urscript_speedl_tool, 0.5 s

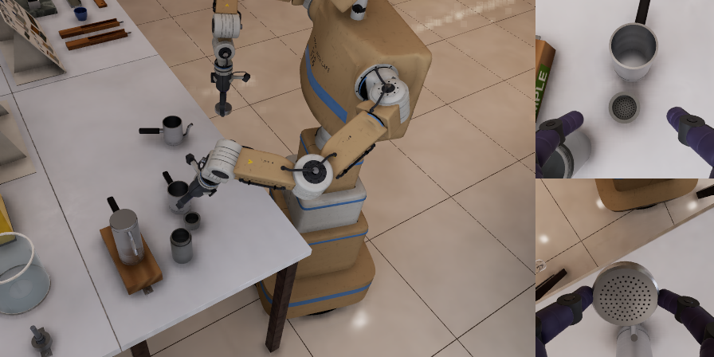R -76 1059 1282, 0 100 0, 0 0 -100, 53, tips 0 -35 146, 0 35 146. L -133 1058 872, -32 89 32, 71 0 71, 74, tips 0 46 146, 0 -45 147. Base. Camera 1965, 5 74 67, 100 -7 0

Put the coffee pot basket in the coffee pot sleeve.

speedl(in_tool([0.000, 0.000, 0.000, 0.00, 0.00, 0.00]), a=5) # right
rq_move(179) # right
set_thumb([0.000, 0.000, 0.000]) # right
set_index([0.000, 0.000, 0.000]) # right
speedl(in_tool([-0.028, 0.008, 0.049, 0.16, -0.02, -0.32]), a=5) # left
rq_move(103) # left
set_thumb([0.000, 0.000, 0.000]) # left
set_index([0.000, 0.000, 0.000]) # left
set_base([0.000, 0.000, 0.002])
